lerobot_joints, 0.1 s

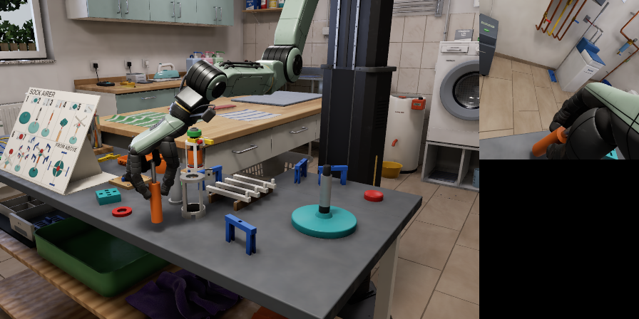R joints -28 25 68 -27 -67 48, 693 240 102, 0 0 -100, 96 -27 0, 17, tips 19 37 149, 31 73 150, 8 72 149, -14 50 69. Torso joints 787. Base. Camera 906 1022 402, -46 -84 -28, -88 48 0
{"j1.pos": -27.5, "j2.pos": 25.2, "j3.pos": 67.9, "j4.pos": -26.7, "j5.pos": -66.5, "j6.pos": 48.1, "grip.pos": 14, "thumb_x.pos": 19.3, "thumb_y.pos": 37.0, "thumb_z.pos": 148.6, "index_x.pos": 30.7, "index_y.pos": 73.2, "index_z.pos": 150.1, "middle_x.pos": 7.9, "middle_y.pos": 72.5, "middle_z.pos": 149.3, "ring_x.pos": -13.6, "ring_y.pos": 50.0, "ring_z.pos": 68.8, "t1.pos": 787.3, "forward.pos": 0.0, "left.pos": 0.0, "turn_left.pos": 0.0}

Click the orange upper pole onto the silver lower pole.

{"j1.pos": -27.5, "j2.pos": 24.0, "j3.pos": 77.2, "j4.pos": -23.8, "j5.pos": -72.3, "j6.pos": 41.0, "grip.pos": 1, "thumb_x.pos": 20.3, "thumb_y.pos": 48.0, "thumb_z.pos": 145.6, "index_x.pos": 29.7, "index_y.pos": 67.1, "index_z.pos": 148.2, "middle_x.pos": 7.8, "middle_y.pos": 69.0, "middle_z.pos": 148.1, "ring_x.pos": -13.6, "ring_y.pos": 51.9, "ring_z.pos": 67.1, "t1.pos": 787.4, "forward.pos": 0.0, "left.pos": 0.0, "turn_left.pos": 0.0}
